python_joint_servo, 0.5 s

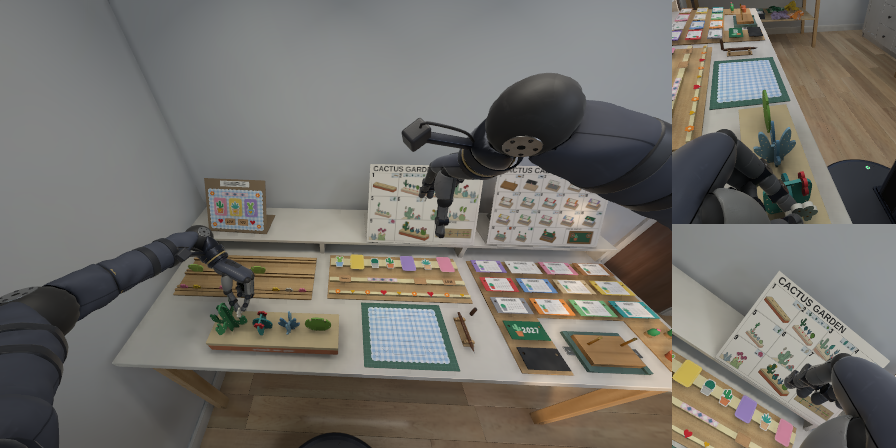R joints 100 46 -71 120 -107 98 -110, 487 -149 467, 0 0 -100, 100 0 0, 96, tips 15 -12 123, 21 106 124, 4 106 125, -13 107 122, -28 104 102. L joints 58 53 -78 67 126 -89 -64, 429 298 145, -59 -9 -80, -13 99 -1, 0, tips 15 -41 124, 16 -57 125, 6 -44 69, -10 -41 61, -21 -40 55. Torso joints 809. Base. Head 5 41. Camera 135 7 728, 75 6 -66, 8 -100 0
right.servo_j([1.744, 0.797, -1.239, 2.103, -1.861, 1.718, -1.911])
right.gripper.move(0.096)
right.move_thumb(0.015, -0.012, 0.123)
right.move_index(0.021, 0.106, 0.124)
right.move_middle(0.004, 0.106, 0.125)
right.move_ring(-0.013, 0.107, 0.122)
right.move_little(-0.028, 0.104, 0.102)
left.servo_j([1.016, 0.917, -1.357, 1.171, 2.191, -1.562, -1.123])
left.gripper.move(0.000)
left.move_thumb(0.015, -0.041, 0.124)
left.move_index(0.016, -0.057, 0.125)
left.move_middle(0.006, -0.044, 0.069)
left.move_ring(-0.010, -0.041, 0.061)
left.move_little(-0.021, -0.040, 0.055)
torso.move(0.809)
base.move(0.000, 0.000, 0.000)
head.move(0.080, 0.719)

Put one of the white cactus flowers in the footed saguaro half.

left.servo_j([1.015, 0.901, -1.359, 1.142, 2.193, -1.583, -1.135])
left.move_thumb(0.015, -0.043, 0.123)
left.move_index(0.016, -0.054, 0.124)
left.move_ring(-0.010, -0.041, 0.062)
base.move(0.000, 0.000, -0.001)
head.move(0.082, 0.721)
